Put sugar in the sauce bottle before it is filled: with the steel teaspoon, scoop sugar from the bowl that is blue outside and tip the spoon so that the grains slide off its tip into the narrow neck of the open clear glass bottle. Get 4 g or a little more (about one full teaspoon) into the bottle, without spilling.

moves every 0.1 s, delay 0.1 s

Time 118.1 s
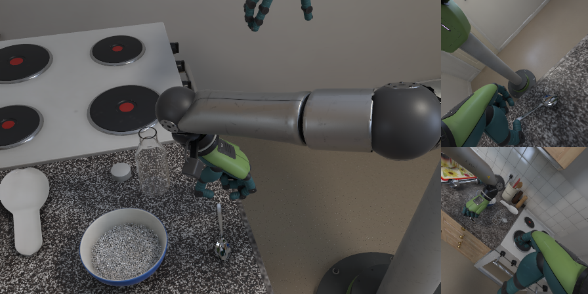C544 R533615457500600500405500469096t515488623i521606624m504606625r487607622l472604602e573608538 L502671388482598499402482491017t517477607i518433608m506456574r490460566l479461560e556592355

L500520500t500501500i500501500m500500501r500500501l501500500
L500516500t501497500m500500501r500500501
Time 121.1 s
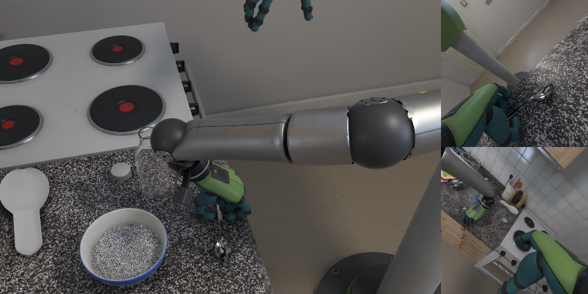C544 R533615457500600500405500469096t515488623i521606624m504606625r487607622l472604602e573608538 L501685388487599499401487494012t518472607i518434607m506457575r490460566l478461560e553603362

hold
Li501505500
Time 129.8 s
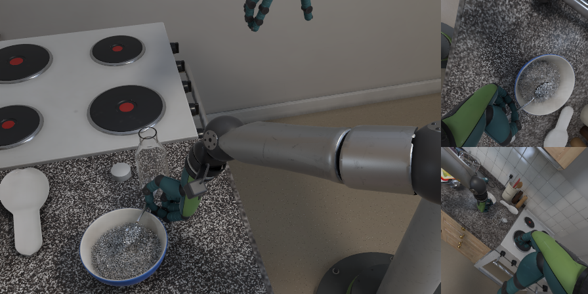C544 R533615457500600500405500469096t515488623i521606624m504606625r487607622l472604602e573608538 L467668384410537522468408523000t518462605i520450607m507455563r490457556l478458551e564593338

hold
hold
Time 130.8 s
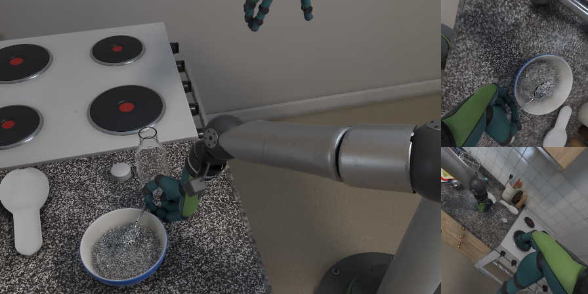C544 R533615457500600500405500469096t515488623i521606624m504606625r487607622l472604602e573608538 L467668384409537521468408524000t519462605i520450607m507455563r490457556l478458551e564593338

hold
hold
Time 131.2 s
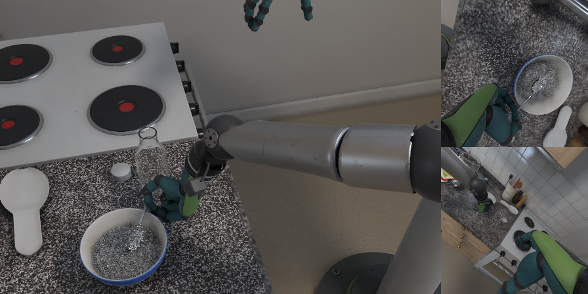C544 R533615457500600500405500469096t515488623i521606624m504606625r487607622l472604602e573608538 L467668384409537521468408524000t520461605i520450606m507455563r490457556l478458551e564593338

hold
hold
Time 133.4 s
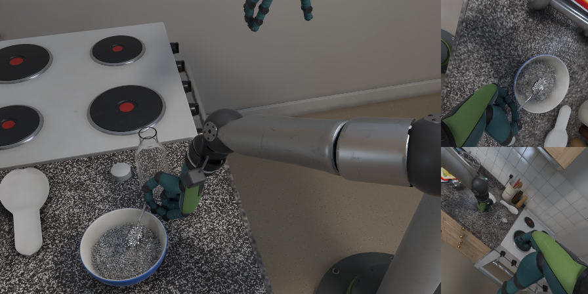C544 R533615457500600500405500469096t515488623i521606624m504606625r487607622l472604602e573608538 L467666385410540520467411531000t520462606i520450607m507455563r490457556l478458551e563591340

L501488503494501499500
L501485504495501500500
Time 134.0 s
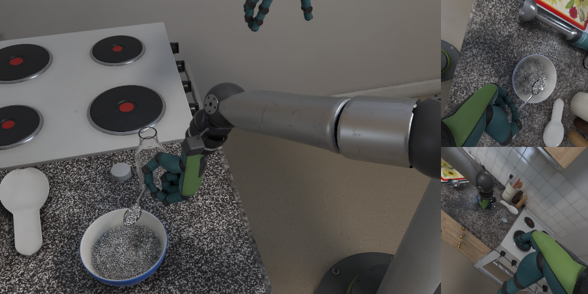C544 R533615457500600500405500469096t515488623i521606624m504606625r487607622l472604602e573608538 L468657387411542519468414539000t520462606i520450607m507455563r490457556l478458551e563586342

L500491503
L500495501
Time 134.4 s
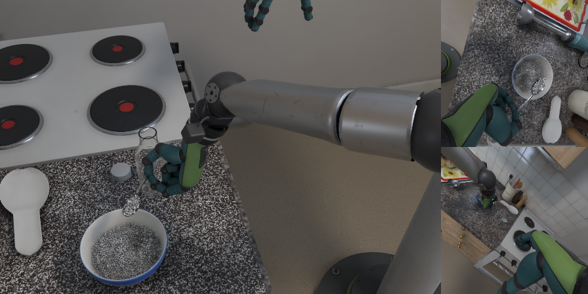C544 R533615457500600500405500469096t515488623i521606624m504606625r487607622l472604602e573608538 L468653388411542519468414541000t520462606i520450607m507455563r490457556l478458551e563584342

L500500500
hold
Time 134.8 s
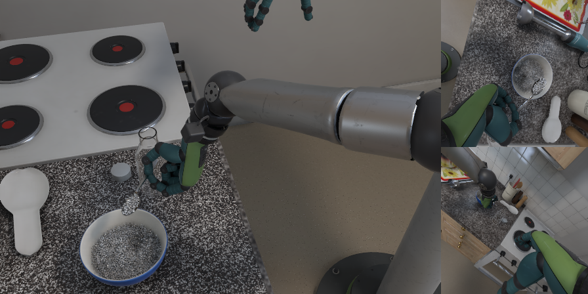C544 R533615457500600500405500469096t515488623i521606624m504606625r487607622l472604602e573608538 L468653388411542519468414541000t520462606i520450607m507455563r490457556l478458551e563584342

hold
L501499501499501501500
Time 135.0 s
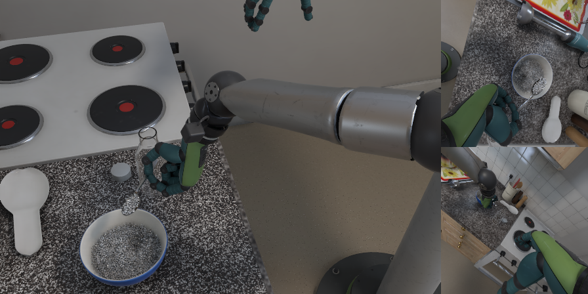C544 R533615457500600500405500469096t515488623i521606624m504606625r487607622l472604602e573608538 L468653388411542519468414541000t520461606i520450607m507455563r490457556l478458551e563584342

L502497503499501502500
L503494505500502503500
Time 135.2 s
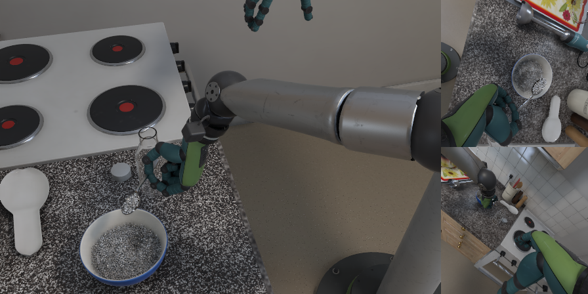C544 R533615457500600500405500469096t515488623i521606624m504606625r487607622l472604602e573608538 L468653389411541520469414541000t520461606i520450607m507455563r490457556l478458551e564584342

L504492507500503503500
L506489511499503503500
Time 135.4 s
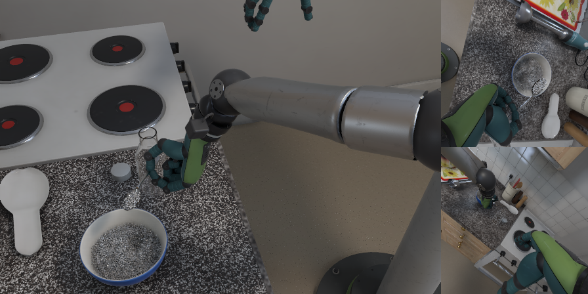C544 R533615457500600500405500469096t515488623i521606624m504606625r487607622l472604602e573608538 L469651390410539522473413542000t520461606i520450607m507455563r490457556l478458551e564584341

L508488517499504504500
L509487522500505503500e501490503
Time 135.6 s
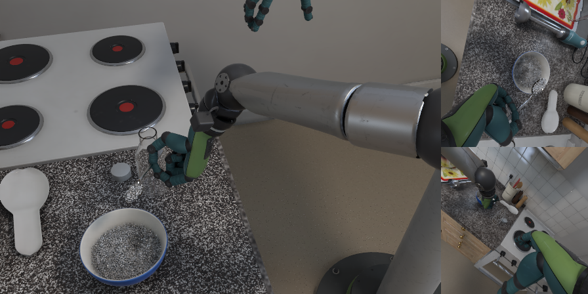C544 R533615457500600500405500469096t515488623i521606624m504606625r487607622l472604602e573608538 L471648394410537524476413543000t520461606i520450607m507455563r490457556l478458551e565582341

L509488523500506502500
L508489527500505501500
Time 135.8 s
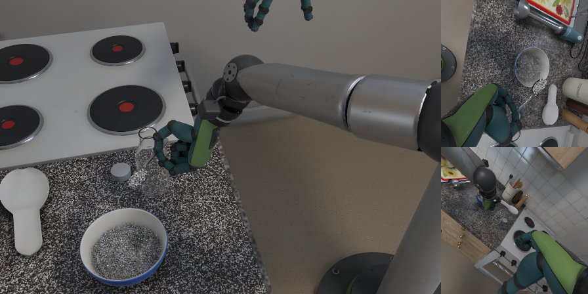C544 R533615457500600500405500469096t515488623i521606624m504606625r487607622l472604602e573608538 L473646399411535528480413544000t520461606i520450607m507455563r490457556l478458551e565580342

L508492529500505500500
L507494530500505500500
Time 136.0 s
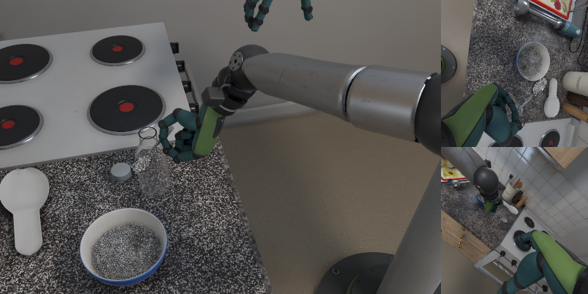C544 R533615457500600500405500469096t515488623i521606624m504606625r487607622l472604602e573608538 L475644406412535531481413545000t520461606i520450607m507455563r490457556l478458551e564579344

L505497530500504500500
L503500530500503500500t500483487e491496518
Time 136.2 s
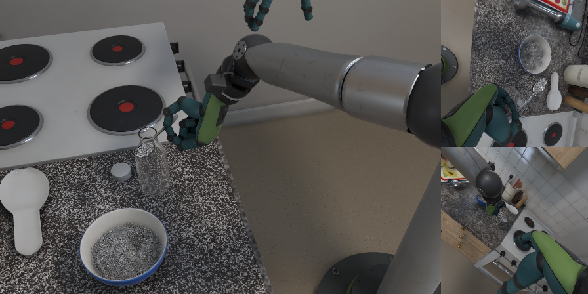C544 R533615457500600500405500469096t515488623i521606624m504606625r487607622l472604602e573608538 L476643412413535534483413545000t520461606i520450607m507455563r490457556l478458551e562579347

L502502529501502500500e491497519
L502503528501502500500
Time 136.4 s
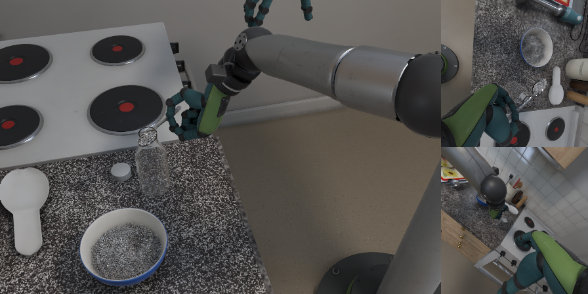C544 R533615457500600500405500469096t515488623i521606624m504606625r487607622l472604602e573608538 L477643419413535535483412545000t519461606i519450607m507455563r490457556l478458551e560578352

L501503525
L500504523501501499500
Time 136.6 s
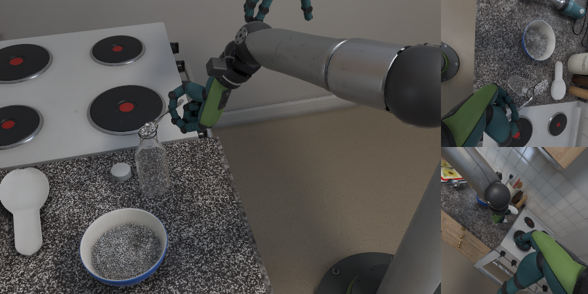C544 R533615457500600500405500469096t515488623i521606624m504606625r487607622l472604602e573608538 L477644423414535536484412545000t519461606i519450607m507455563r490457556l478458551e559578353

L500504519501501499500
L500502514501501500500
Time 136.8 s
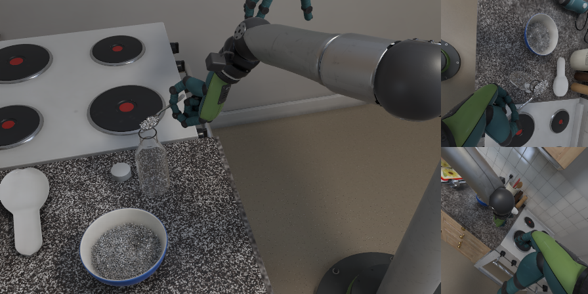C544 R533615457500600500405500469096t515488623i521606624m504606625r487607622l472604602e573608538 L477645428414535537483412545000t519461606i519450607m507455563r490457556l478458551e558579357

L500501510501501500500
L500502506
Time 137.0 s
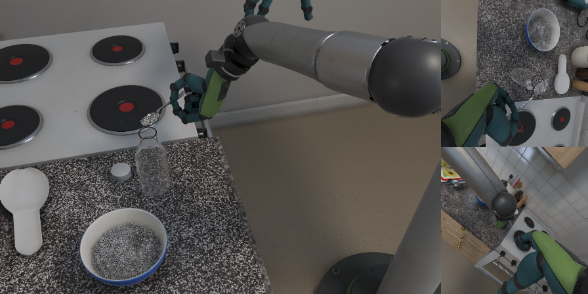C544 R533615457500600500405500469096t515488623i521606624m504606625r487607622l472604602e573608538 L477645431414535538484412544000t519461606i519450607m507455563r490457556l478458551e557579359

L500502503
hold
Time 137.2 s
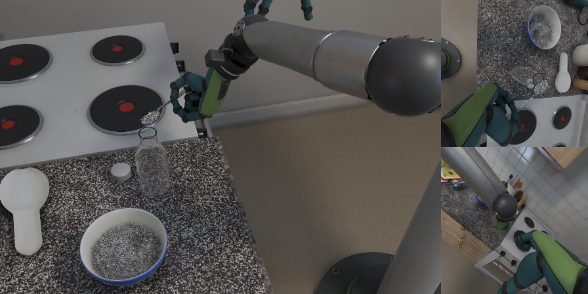C544 R533615457500600500405500469096t515488623i521606624m504606625r487607622l472604602e573608538 L477646432414535538484412544000t519461606i519450607m507455563r490457556l478458551e556580360

hold
hold
L500499500501500499500
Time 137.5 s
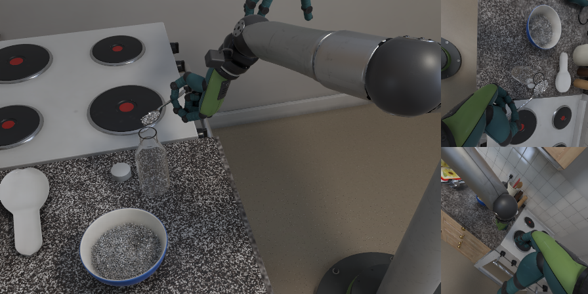C544 R533615457500600500405500469096t515488623i521606624m504606625r487607622l472604602e573608538 L477646432414535538484412544000t519461606i519450607m507455563r490457556l478458551e556580360

L500499500502500499500
L500499499504499499500
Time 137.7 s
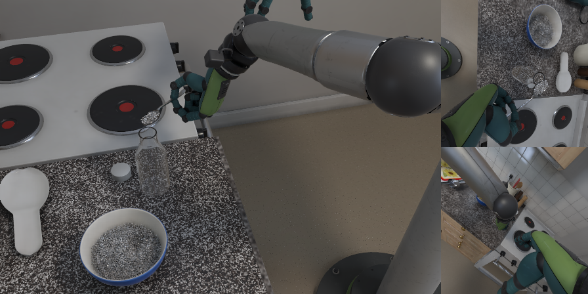C544 R533615457500600500405500469096t515488623i521606624m504606625r487607622l472604602e573608538 L477645432415535539483411543000t519461606i519450607m507455563r490457556l478458551e556580360

L500499499505499498500
L500499499506500497500
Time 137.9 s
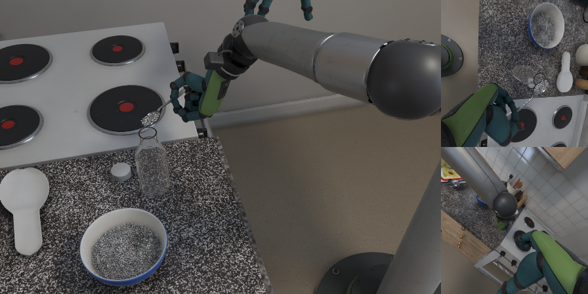C544 R533615457500600500405500469096t515488623i521606624m504606625r487607622l472604602e573608538 L477645432415535539482410540000t519461606i519450607m507455563r490457556l478458551e556580359

L500499500506500497500
L500498499507499497500
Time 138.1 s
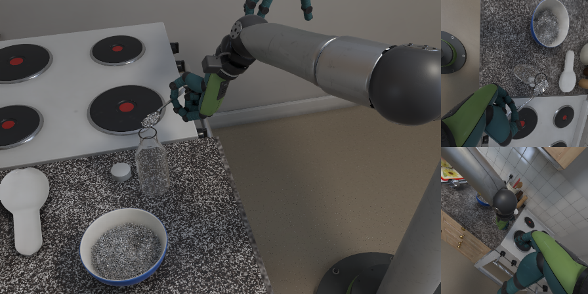C544 R533615457500600500405500469096t515488623i521606624m504606625r487607622l472604602e573608538 L477645432416535541480409536000t519461606i519450607m507455563r490457556l478458551e557581358

L500498499507499497500
L500497499507500496500
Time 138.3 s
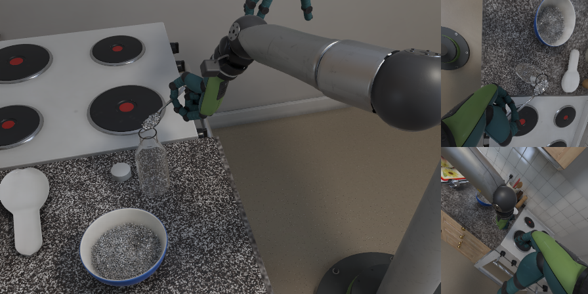C544 R533615457500600500405500469096t515488623i521606624m504606625r487607622l472604602e573608538 L477644432416534542477407530000t519461606i519450607m507455563r490457556l478458551e557582355

L500496499508500496500
L499494499508500496500e503501492
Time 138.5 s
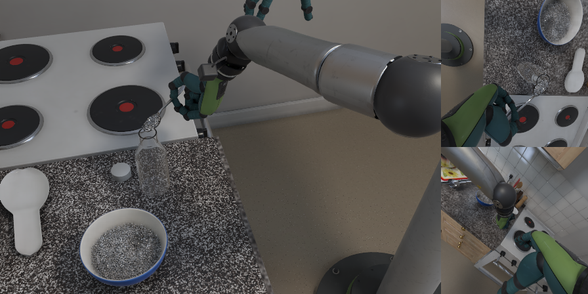C544 R533615457500600500405500469096t515488623i521606624m504606625r487607622l472604602e573608538 L477644431417535544474407524000t519461606i519450607m507455563r490457556l478458551e558583353

L499494500508500496500e503500493
L499493499508500496500
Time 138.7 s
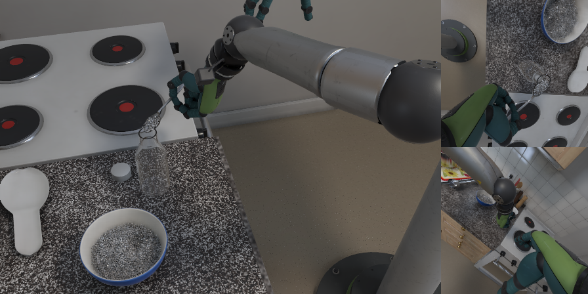C544 R533615457500600500405500469096t515488623i521606624m504606625r487607622l472604602e573608538 L477643431418535546471406520000t519461606i519450607m507455563r490457556l478458551e558583353

L500494498508501496500
L500494499508501496500
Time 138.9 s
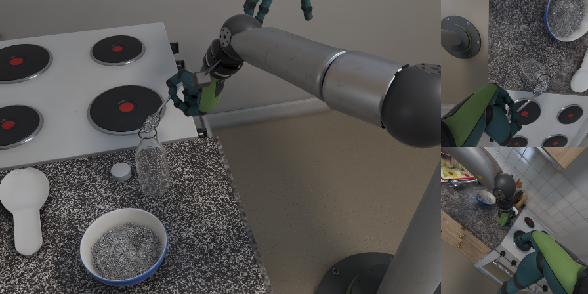C544 R533615457500600500405500469096t515488623i521606624m504606625r487607622l472604602e573608538 L477641431419534548468406514000t519461606i519450607m507455563r490457556l478458551e559583351

L499495499507500497500
L499495499507500497500
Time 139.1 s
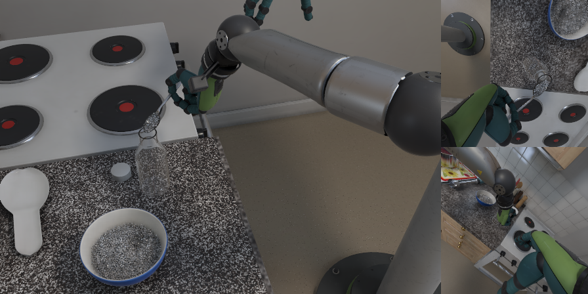C544 R533615457500600500405500469096t515488623i521606624m504606625r487607622l472604602e573608538 L477640431420534550466406509000t519461606i519450607m507455563r490457556l478458551e560585349

L499495498507500497500
L499494498506500497500
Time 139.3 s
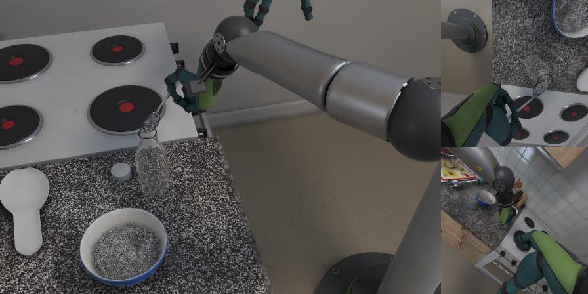C544 R533615457500600500405500469096t515488623i521606624m504606625r487607622l472604602e573608538 L477639431421533552464407504000t519461606i519450607m507455563r490457556l478458551e560586348

L499495498506500497500
L499495499506500497500
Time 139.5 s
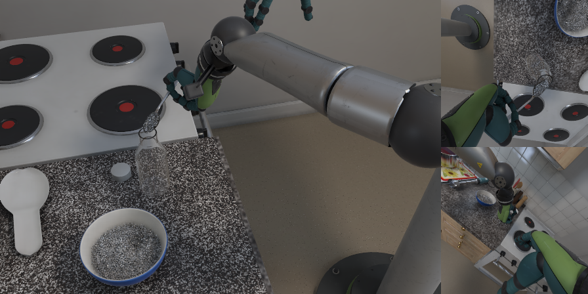C544 R533615457500600500405500469096t515488623i521606624m504606625r487607622l472604602e573608538 L477637430422533553461408500000t519461606i519450607m507455563r490457556l478458551e560587346

L499496498506500497500
L499495498507500497500
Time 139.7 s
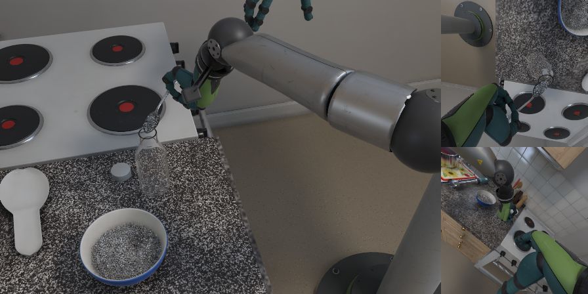C544 R533615457500600500405500469096t515488623i521606624m504606625r487607622l472604602e573608538 L476637430422532554459409496000t519461606i519450607m507455563r490457556l478458551e561588345

L499495497507500497500
L499494498507501496500t501482486
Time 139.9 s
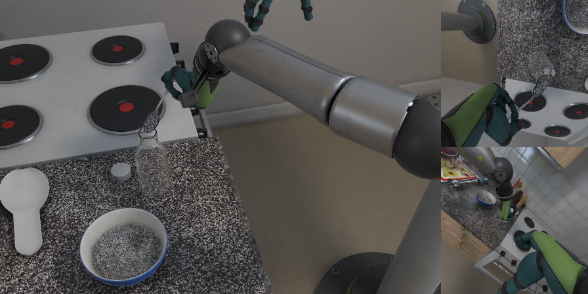C544 R533615457500600500405500469096t515488623i521606624m504606625r487607622l472604602e573608538 L476635430423531556457410491000t519461606i519450607m507455563r490457556l478458551e561589344

L499495498508501496500
L498494496508500496500
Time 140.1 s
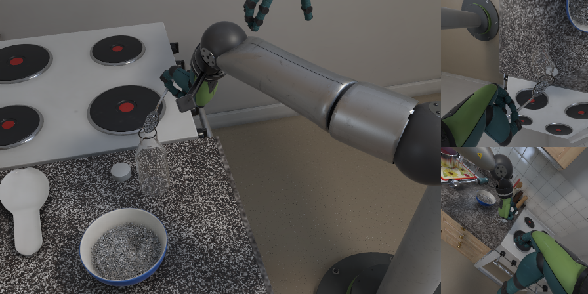C544 R533615457500600500405500469096t515488623i521606624m504606625r487607622l472604602e573608538 L476634429425530559454413485000t519461606i519450607m507455563r490457556l478458551e562591343

L498494495508500496500
L498494496509500495500
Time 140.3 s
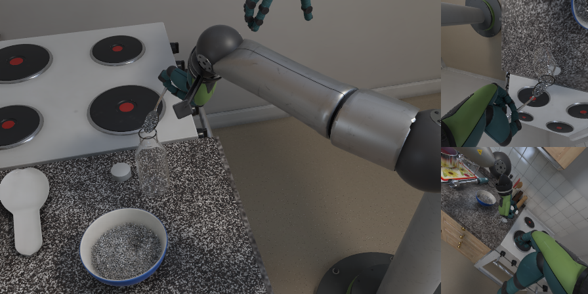C544 R533615457500600500405500469096t515488623i521606624m504606625r487607622l472604602e573608538 L476633428426529560451415479000t519461606i519450607m507455563r490457556l478458551e562593342

L498494496510500495500
L497494494511500495500
